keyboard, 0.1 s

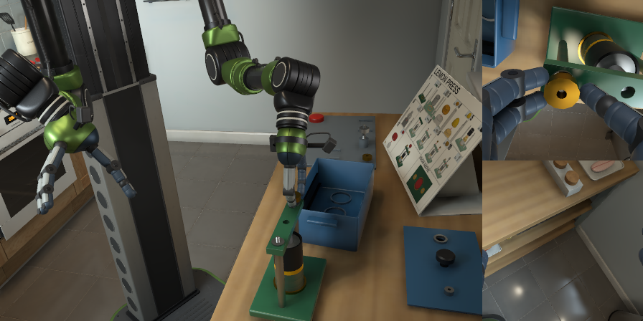R -287 374 621, 29 71 -64, -68 -32 -66, 126, tips 0 -75 146, 12 74 147, -12 74 147. L 62 503 775, 0 100 1, -26 1 -97, 26, tips 0 23 145, 12 -20 146, -12 -20 146. Base. Camera 707, -4 47 88, 100 9 0

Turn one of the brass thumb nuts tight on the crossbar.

L> e8 x20 thumb 0 -10 -4 index 0 8 -3 middle 0 9 -3
